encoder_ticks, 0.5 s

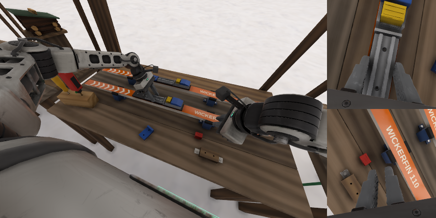R joints 65 39 -74 137 -130 91 11, 370 -69 193, 45 22 -87, 88 -25 39, 13. L joints 80 56 -101 84 -64 59 -72, 480 238 96, 1 -49 -87, -100 -3 0, 39. Torso joints 472. Base. Head 23 52. Camera 108 29 519, 57 24 -78, 39 -92 0
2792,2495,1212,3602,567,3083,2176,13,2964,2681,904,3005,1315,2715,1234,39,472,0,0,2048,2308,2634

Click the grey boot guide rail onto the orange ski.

2793,2492,1212,3591,571,3080,2170,13,2925,2657,902,2964,1319,2692,1204,26,470,0,0,2048,2308,2634
